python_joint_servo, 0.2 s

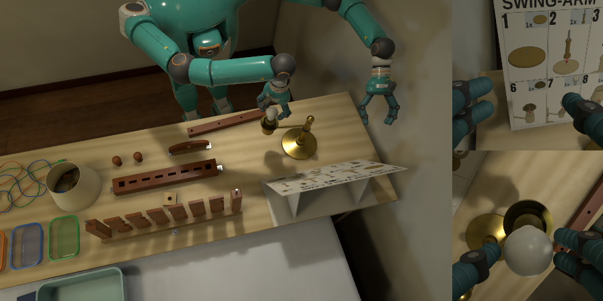R joints 110 18 -63 53 91 -103 -143, 526 55 278, 0 1 -100, -92 -38 0, 45, tips 0 -32 146, 12 30 146, -12 30 146. L joints 77 70 -53 67 -80 46 -107, 715 362 270, 71 -34 -62, -43 -90 0, 60, tips 0 39 145, 12 -38 147, -12 -38 147. Torso joints 472. Base. Camera 983 -357 1217, -38 20 -90, 45 89 0
right.servo_j([1.920, 0.318, -1.096, 0.931, 1.592, -1.801, -2.502])
right.gripper.move(0.045)
right.move_thumb(0.000, -0.032, 0.146)
right.move_index(0.012, 0.030, 0.146)
right.move_middle(-0.012, 0.030, 0.146)
left.servo_j([1.343, 1.221, -0.924, 1.163, -1.400, 0.805, -1.866])
left.gripper.move(0.060)
left.move_thumb(0.000, 0.039, 0.145)
left.move_index(0.012, -0.038, 0.147)
left.move_middle(-0.012, -0.038, 0.147)
torso.move(0.472)
base.move(0.000, 0.000, 0.000)

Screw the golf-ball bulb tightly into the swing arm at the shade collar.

right.servo_j([1.931, 0.321, -1.117, 0.930, 1.612, -1.792, -2.789])
right.move_index(0.012, 0.031, 0.146)
left.servo_j([1.345, 1.223, -0.924, 1.165, -1.401, 0.806, -1.865])
left.move_index(0.012, -0.038, 0.146)
